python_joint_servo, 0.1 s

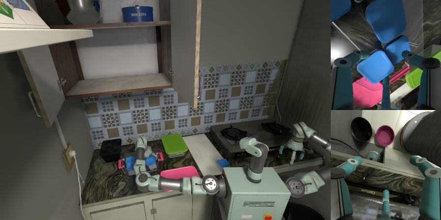R joints 138 76 -108 120 -120 141 81, 325 -399 1014, 0 0 -100, 0 100 0, 118, tips 0 -67 147, 58 34 146, -58 34 146. L joints 120 91 -101 85 -116 107 -21, 409 605 944, 36 -15 -92, 90 32 30, 82, tips 0 49 147, 43 -24 147, -43 -24 147. Torso joints 244. Base. Camera -636 398 1864, 90 6 -43, 4 -100 -4
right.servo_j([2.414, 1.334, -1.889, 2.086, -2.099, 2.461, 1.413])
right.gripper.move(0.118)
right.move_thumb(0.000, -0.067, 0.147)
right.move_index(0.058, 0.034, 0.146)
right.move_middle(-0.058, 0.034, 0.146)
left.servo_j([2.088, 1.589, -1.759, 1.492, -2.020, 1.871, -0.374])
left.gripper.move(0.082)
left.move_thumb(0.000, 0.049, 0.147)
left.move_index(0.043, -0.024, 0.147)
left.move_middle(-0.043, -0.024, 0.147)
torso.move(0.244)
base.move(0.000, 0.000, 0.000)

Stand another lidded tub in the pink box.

right.servo_j([2.413, 1.333, -1.889, 2.085, -2.099, 2.460, 1.413])
right.move_thumb(0.000, -0.068, 0.146)
right.move_index(0.058, 0.033, 0.146)
right.move_middle(-0.058, 0.033, 0.146)
left.servo_j([2.066, 1.596, -1.776, 1.501, -1.992, 1.818, -0.353])
left.gripper.move(0.080)
left.move_thumb(0.000, 0.056, 0.147)
left.move_index(0.040, -0.027, 0.147)
left.move_middle(-0.040, -0.026, 0.147)
